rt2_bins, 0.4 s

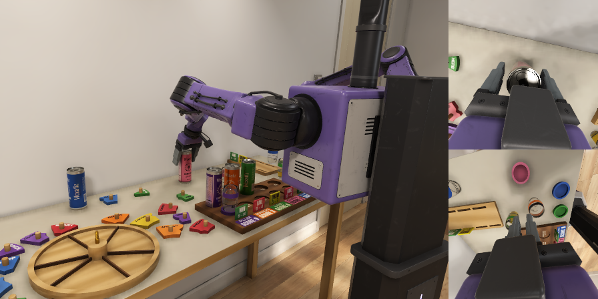R 541 -299 172, 0 -1 -100, -97 -25 0, 15. L 708 192 94, 36 10 -93, 26 -96 0, 75. Base. Camera -474 677 466, 84 -48 -25, -49 -87 4

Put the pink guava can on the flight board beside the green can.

0 128 128 128 128 128 128 214 128 128 123 128 128 128 52 128 128 128
